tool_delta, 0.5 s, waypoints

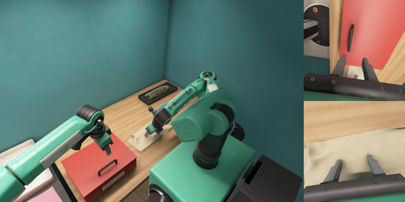R 19 824 758, -30 91 30, 71 0 71, 62. L -177 628 477, 10 99 12, -70 -1 72, 40. Base. Camera 841, 2 61 79, 100 -3 0

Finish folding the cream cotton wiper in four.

R500500501500500500492 L500500500 B500500500
